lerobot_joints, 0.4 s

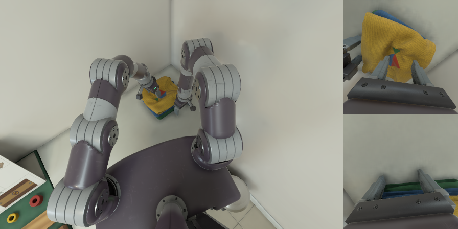R joints 10 45 50 78 -1 8 -30, 392 -251 17, -1 0 -100, -34 94 0, 88. L joints -31 74 -9 78 20 27 -42, 509 -116 101, 7 -22 -97, 83 55 -7, 60. Torso joints 817. Base. Camera 0 -25 871, 40 -16 -90, -37 -93 0
{"right_j1.pos": 10.5, "right_j2.pos": 44.8, "right_j3.pos": 49.9, "right_j4.pos": 77.7, "right_j5.pos": -0.8, "right_j6.pos": 7.9, "right_j7.pos": -29.8, "right_grip.pos": 93, "left_j1.pos": -30.5, "left_j2.pos": 74.2, "left_j3.pos": -8.5, "left_j4.pos": 77.9, "left_j5.pos": 19.7, "left_j6.pos": 27.4, "left_j7.pos": -42.2, "left_grip.pos": 64, "t1.pos": 817.1, "forward.pos": 0.0, "left.pos": 0.0, "turn_left.pos": 0.0}

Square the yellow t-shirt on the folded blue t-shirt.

{"right_j1.pos": 10.5, "right_j2.pos": 44.9, "right_j3.pos": 49.9, "right_j4.pos": 77.7, "right_j5.pos": -0.8, "right_j6.pos": 7.9, "right_j7.pos": -29.9, "right_grip.pos": 93, "left_j1.pos": -27.8, "left_j2.pos": 74.1, "left_j3.pos": -9.1, "left_j4.pos": 76.0, "left_j5.pos": 21.3, "left_j6.pos": 30.1, "left_j7.pos": -29.4, "left_grip.pos": 61, "t1.pos": 817.1, "forward.pos": 0.1, "left.pos": -0.1, "turn_left.pos": 0.0}
